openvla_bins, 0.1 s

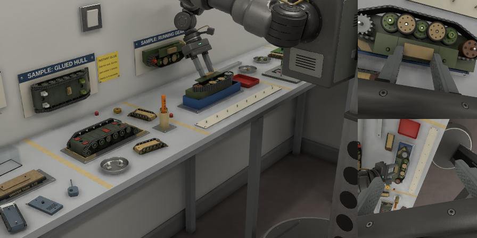R 297 -594 1719, 2 91 42, 98 7 -19, 110. L 106 -181 1790, 39 92 5, -67 32 -67, 43. Base. Camera 694, -2 -91 -42

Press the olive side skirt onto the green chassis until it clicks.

128 128 128 128 128 128 255 128 127 128 128 128 128 77 128 128 128
